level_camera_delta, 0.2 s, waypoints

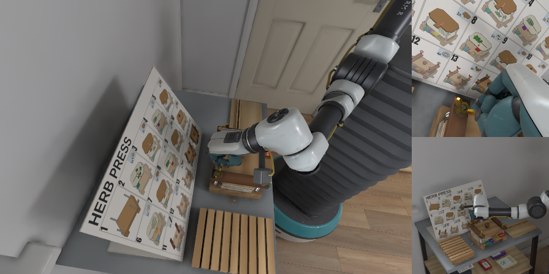R 71 489 267, -2 100 1, -93 -2 35, 0, tips 21 44 80, 18 43 123, 7 44 74, -10 41 66, -22 39 60. Base. Camera 608, 6 80 59, 100 -8 0

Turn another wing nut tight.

R501485500499493500500t500501500i508480489m500499501r500500501l500500500
